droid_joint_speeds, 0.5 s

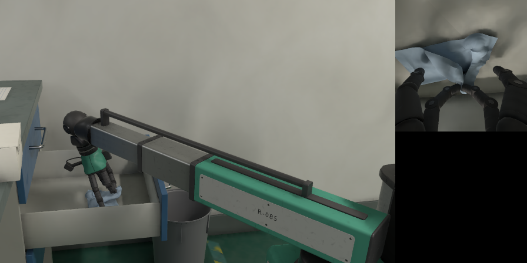R joints 49 155 175 -16 -103 41, 501 -608 456, -34 0 -94, -2 -100 1, 126, tips 18 -77 145, 18 69 146, -18 7 143, -18 -8 144. Torso joints 357. Camera 459 675 1180, -17 -91 -38, -99 16 4

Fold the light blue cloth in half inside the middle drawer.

[0.05, -0.015, -0.016, 0.03, -0.03, 0.11, 0.00, 0.000, 0.000, 0.000, 0.000, 0.000, 0.000, 0.000, 0.000, 0.000, 0.000, 0.000, 0.000, -0.001]
